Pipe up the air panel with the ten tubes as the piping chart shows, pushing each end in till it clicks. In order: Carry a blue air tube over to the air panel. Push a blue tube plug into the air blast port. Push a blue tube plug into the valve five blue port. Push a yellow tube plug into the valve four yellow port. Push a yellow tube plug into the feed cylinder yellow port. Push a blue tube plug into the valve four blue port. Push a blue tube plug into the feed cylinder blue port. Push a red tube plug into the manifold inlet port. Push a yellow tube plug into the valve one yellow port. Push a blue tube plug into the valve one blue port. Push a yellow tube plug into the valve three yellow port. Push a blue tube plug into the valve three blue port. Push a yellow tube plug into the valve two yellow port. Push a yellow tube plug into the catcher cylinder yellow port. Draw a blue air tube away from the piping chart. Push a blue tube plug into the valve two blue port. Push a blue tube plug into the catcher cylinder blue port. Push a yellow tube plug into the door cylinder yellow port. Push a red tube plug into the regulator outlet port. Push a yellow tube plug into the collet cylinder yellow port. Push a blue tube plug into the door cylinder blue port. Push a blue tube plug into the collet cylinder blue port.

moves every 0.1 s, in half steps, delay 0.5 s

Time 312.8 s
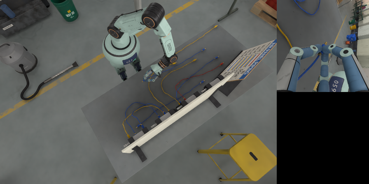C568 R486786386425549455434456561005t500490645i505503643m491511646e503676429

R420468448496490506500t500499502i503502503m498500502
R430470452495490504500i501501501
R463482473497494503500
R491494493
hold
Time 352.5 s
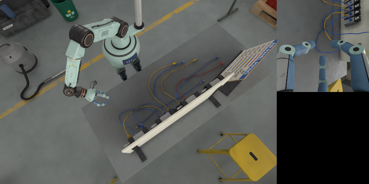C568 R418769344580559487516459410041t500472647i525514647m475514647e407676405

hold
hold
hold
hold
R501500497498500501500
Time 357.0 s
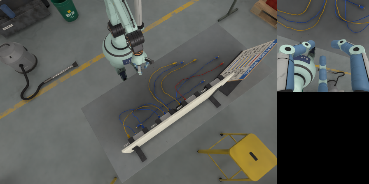C568 R484731381506599487410500457041t500472647i525514647m475514647e446641463

B498490483
B496486477
B495482471
B494478464
B493475458
B492473454
B491470449
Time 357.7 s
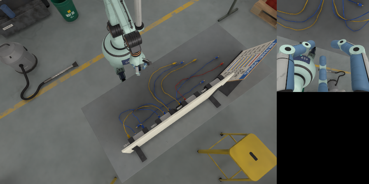C568 R479731379506599487408500460041t500472647i525514647m475514647e444641462

B490467445
B489465441
B489464440
B489463438
B489463438
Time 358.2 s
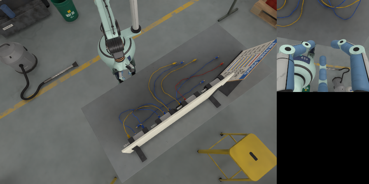C568 R454731371504599487404500473041t500472647i525514647m475514647e431641458

B489463437
B489463437
B489463437
B489465440
B489466443
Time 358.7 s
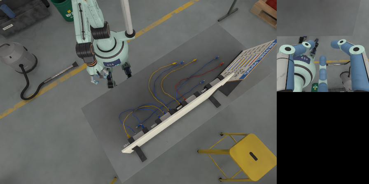C568 R413731367501599486400500495041t500472647i525514647m475514647e410641457

B490468447
B492471452
B493474456
B494477461
B495480467
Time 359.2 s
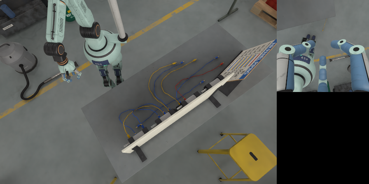C568 R370731372498599486402500518041t500472647i525514647m475514647e388641460

B495484473
B496488479
B498492486
B499496493
hold
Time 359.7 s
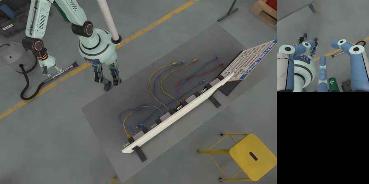C568 R339731382495599487407500536041t500472647i525514647m475514647e372641466

hold
hold
hold
hold
R500504500
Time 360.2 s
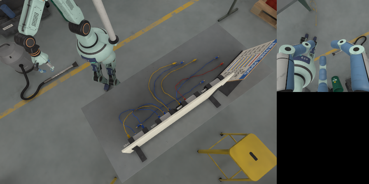C568 R328731388494599487409500542041t500472647i525514647m475514647e367641470

R501510502e500508500
R501520502e500520500
R501528504502500499500e500532500
R501532504e501540502
R500538500e501546502
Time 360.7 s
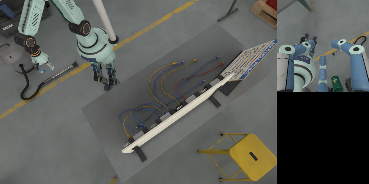C568 R328731388494599487409500542041t500472647i525514647m475514647e367641469

R499548498e501548502
R499552498e500548500
R499548498e500546500
R499540498e501544502
R499538498e501542504
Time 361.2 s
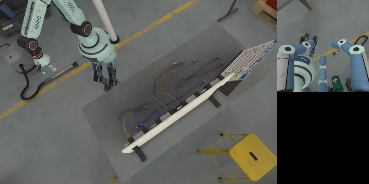C568 R328738389495599488409500542041t500472647i525514647m475514647e367647469

R500538500e501542502
R500540500e501540502
R499538498e501540502
R499540498498500501500e501540502
R500540500e501540502
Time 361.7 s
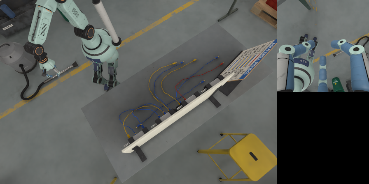C568 R328751388494599488409500542041t500472647i525514647m475514647e367660469

R500538500e500540500
R499542498e499540498
R499542498e499540498
R500542500e499540498
R500542500e499542498
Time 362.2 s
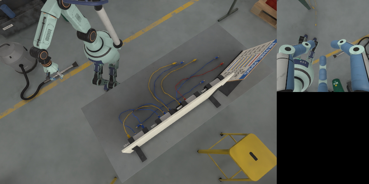C568 R328762388494599488409500542041t500472647i525514647m475514647e367671469

R500544500e501542497
R499542498e501542497
R499542498e501542497
R500542500e501542497
R500542500e501542497
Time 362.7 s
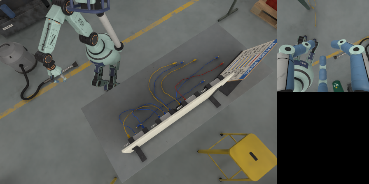C568 R328773388494599487409500542041t500472647i525514647m475514647e367682469

R500540500e501542497
R500538500e502544499
R500538500e502544499
R500538500e502544499
R500540500e502544499
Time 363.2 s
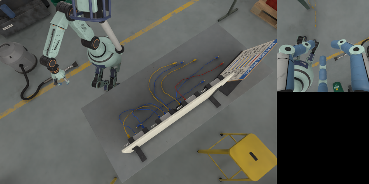C568 R328784388494599487409500542041t500472647i525514647m475514647e367693468

R500540500e502542499
R500536500e503540501
R501530502e503538503
R501524502e503532503
R501514502e503520501
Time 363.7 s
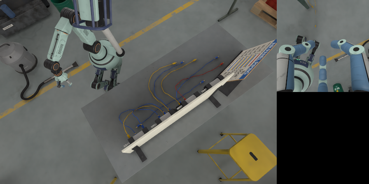C568 R328795388494599487409500542041t500472647i525514647m475514647e368705468

R500508500
R500504500
hold
hold
R501524497502498499500
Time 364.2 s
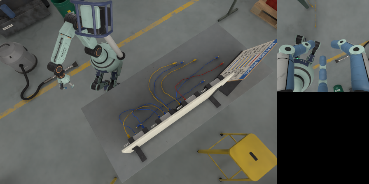C568 R328804388494599487409500542041t500472647i525514647m475514647e369715469

R504550492502496499500
R505574485502492499500
R507592485504490499500
R507604485504488499500
R509608484504488499500
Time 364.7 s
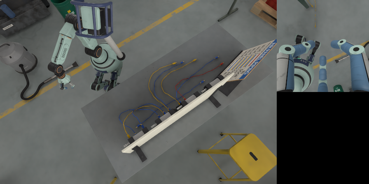C568 R328805388494599487409500542041t500472647i525514647m475514647e369716469

R511608483504490499500
R510608486504490499500
R511610488504488499500
R511610490504488499500
R511610490504488499500
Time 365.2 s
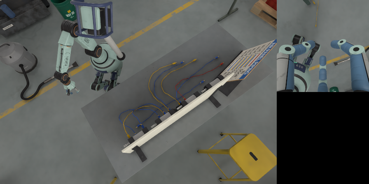C568 R330828384496600491406500534041t500472647i525514647m475514647e363718457

R512610492504490499500
R513608495504490499500
R512608498504490499500
R513610500503490497500
R513612502503490497500
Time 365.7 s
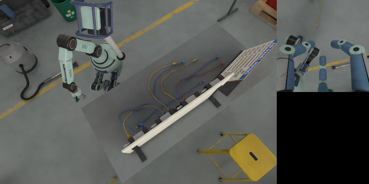C568 R332858381498600496403499524041t500472647i525514647m475514647e355727436

R514608504502490499500
R513610508502490499500
R512608509502490499500
R512610511502492499500
R512610511502492499500
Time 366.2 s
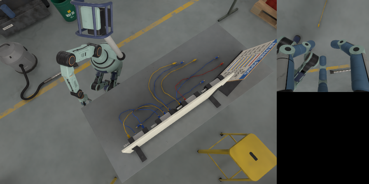C568 R336889380500600500401500515041t500472647i525514647m475514647e348745413

R511608513502492499500
R510608516501492497500
R508608516501492497500
R507610519502494499500
R507610519500494500500
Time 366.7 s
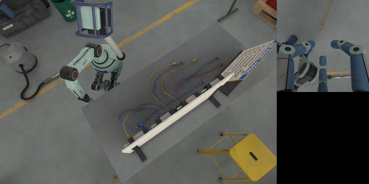C568 R339919382501600504400501506041t500472647i525514647m475514647e344769397

R507608519500494500500
R507608521500494500500
R507608521
R507608521498496501500
R507608521
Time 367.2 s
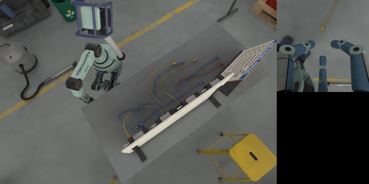C568 R341949386502600507400502500041t500472647i525514647m475514647e342797388

R507606519
R505602520
R504594518
R505576513
R503554509
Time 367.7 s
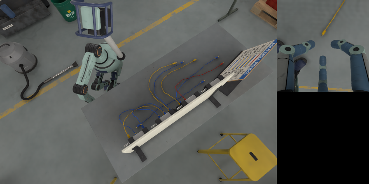C568 R343978391502600507400503495041t500472647i525514647m475514647e343827389

R502530506
hold
R500500500500500500500
R500500500
hold
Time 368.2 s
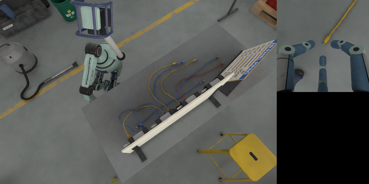C568 R344999396502600507400503495041t500472647i525514647m475514647e345853398

R498502501
R490512501498500501500
R482526504
R480542505496500501500
R480552505494500502500
R486552503
R494548502
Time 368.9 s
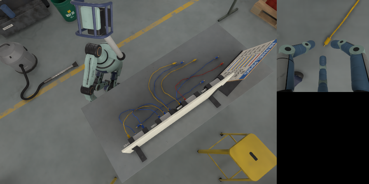C568 R344999396502600507400503495041t500472647i525514647m475514647e346857400

R499538503
R500526500
R501516502
Rt500504500i499499501m504498500
Ri499499502
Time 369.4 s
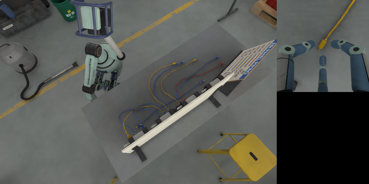C568 R339999397501600504400501495041t500472647i525514647m475514647e345869408

hold
Rt500505500i498499501
Rm505498500
Ri498498501
Rt500503499i499499500m504498499
